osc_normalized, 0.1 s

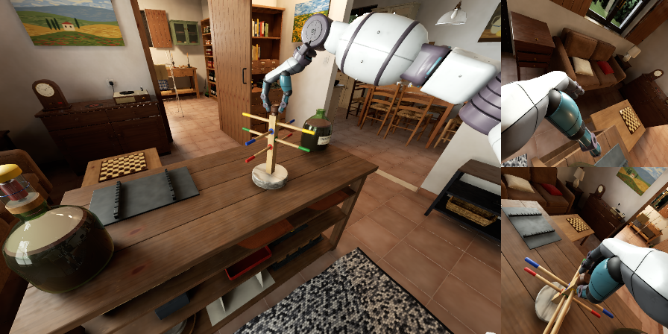R 830 -436 340, -1 0 -100, 88 48 -1, 26, tips 21 35 153, 33 81 154, 9 82 154. L 649 532 359, 78 -36 -51, -23 -92 31, 119, tips 21 14 152, 30 -130 154, 6 -130 154. Base. Camera 244 -40 524, 75 -37 -55, -44 -90 0

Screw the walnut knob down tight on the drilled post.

[0.000, 0.000, 0.000, 0.001, -0.001, -0.250, 0.82, 0.000, 0.009, -0.006, 0.000, 0.000, 0.000, 0.000, 0.000, 0.000, 0.000, 0.000, 0.000, 0.000, 0.000, 0.000, -1.00, 0.000, 0.000, 0.000, 0.000, 0.000, 0.000, 0.000, 0.000, 0.000, 0.000, 0.000, 0.000]
